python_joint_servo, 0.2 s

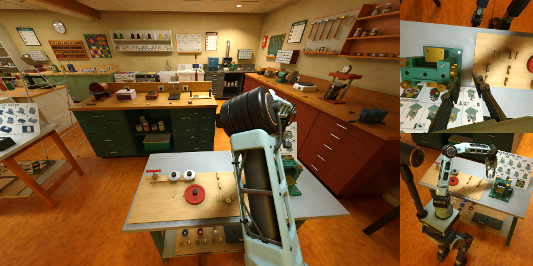R joints -23 39 -58 90 35 70 110, 534 -142 192, 1 0 -100, -49 87 0, 36. Torso joints 340. Base. Camera 9 143 677, 84 8 -54, 9 -100 0
arm.servo_j([-0.394, 0.682, -1.006, 1.568, 0.609, 1.224, 1.913])
arm.gripper.move(0.036)
torso.move(0.340)
base.move(0.000, 0.000, 0.000)

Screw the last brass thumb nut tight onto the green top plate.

arm.servo_j([-0.489, 0.608, -0.969, 1.736, 0.562, 1.098, 1.710])
